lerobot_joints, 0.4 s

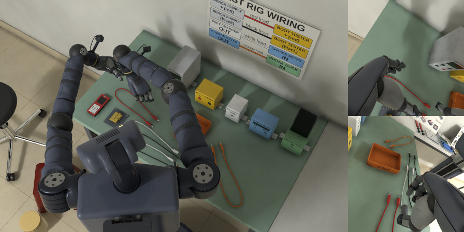R joints 94 -8 -115 37 -61 115 14, 554 -49 133, 1 -5 -100, -87 -49 1, 11, tips 17 28 106, 17 66 107, 6 43 74, -10 40 66, -22 39 59. L joints 67 10 -34 43 72 -85 38, 668 43 152, -50 -69 -52, -80 14 58, 96, tips 15 12 123, 21 -106 124, 4 -106 125, -13 -107 122, -28 -104 102. Torso joints 690. Base. Camera -406 -136 1569, 51 -1 -86, -8 -100 -3
{"right_j1.pos": 93.7, "right_j2.pos": -7.7, "right_j3.pos": -115.2, "right_j4.pos": 36.8, "right_j5.pos": -61.0, "right_j6.pos": 115.4, "right_j7.pos": 13.8, "right_grip.pos": 12, "right_thumb_x.pos": 17.3, "right_thumb_y.pos": 28.2, "right_thumb_z.pos": 106.0, "right_index_x.pos": 17.4, "right_index_y.pos": 65.9, "right_index_z.pos": 107.5, "right_middle_x.pos": 6.4, "right_middle_y.pos": 43.1, "right_middle_z.pos": 74.0, "right_ring_x.pos": -9.9, "right_ring_y.pos": 40.2, "right_ring_z.pos": 66.0, "right_little_x.pos": -21.6, "right_little_y.pos": 38.6, "right_little_z.pos": 59.2, "left_j1.pos": 66.8, "left_j2.pos": 9.8, "left_j3.pos": -34.2, "left_j4.pos": 43.1, "left_j5.pos": 72.3, "left_j6.pos": -85.3, "left_j7.pos": 38.3, "left_grip.pos": 100, "left_thumb_x.pos": 15.0, "left_thumb_y.pos": 12.0, "left_thumb_z.pos": 123.1, "left_index_x.pos": 21.1, "left_index_y.pos": -105.7, "left_index_z.pos": 124.2, "left_middle_x.pos": 4.0, "left_middle_y.pos": -106.2, "left_middle_z.pos": 125.3, "left_ring_x.pos": -12.6, "left_ring_y.pos": -106.9, "left_ring_z.pos": 121.5, "left_little_x.pos": -28.2, "left_little_y.pos": -104.4, "left_little_z.pos": 102.2, "t1.pos": 689.7, "forward.pos": 0.0, "left.pos": 0.0, "turn_left.pos": 0.0}

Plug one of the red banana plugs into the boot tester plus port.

{"right_j1.pos": 92.0, "right_j2.pos": -7.3, "right_j3.pos": -114.3, "right_j4.pos": 33.7, "right_j5.pos": -58.9, "right_j6.pos": 115.1, "right_j7.pos": 19.2, "right_grip.pos": 12, "right_thumb_x.pos": 17.2, "right_thumb_y.pos": 28.0, "right_thumb_z.pos": 106.0, "right_index_x.pos": 17.3, "right_index_y.pos": 66.0, "right_index_z.pos": 107.5, "right_middle_x.pos": 6.3, "right_middle_y.pos": 43.1, "right_middle_z.pos": 74.2, "right_ring_x.pos": -10.0, "right_ring_y.pos": 40.3, "right_ring_z.pos": 65.4, "right_little_x.pos": -21.3, "right_little_y.pos": 38.6, "right_little_z.pos": 59.1, "left_j1.pos": 66.9, "left_j2.pos": 9.8, "left_j3.pos": -34.2, "left_j4.pos": 42.9, "left_j5.pos": 72.3, "left_j6.pos": -85.3, "left_j7.pos": 38.2, "left_grip.pos": 100, "left_thumb_x.pos": 15.0, "left_thumb_y.pos": 12.0, "left_thumb_z.pos": 123.1, "left_index_x.pos": 21.1, "left_index_y.pos": -105.6, "left_index_z.pos": 124.2, "left_middle_x.pos": 4.0, "left_middle_y.pos": -106.2, "left_middle_z.pos": 125.3, "left_ring_x.pos": -12.6, "left_ring_y.pos": -106.9, "left_ring_z.pos": 121.5, "left_little_x.pos": -28.2, "left_little_y.pos": -104.4, "left_little_z.pos": 102.2, "t1.pos": 689.6, "forward.pos": 0.0, "left.pos": 0.0, "turn_left.pos": 0.0}
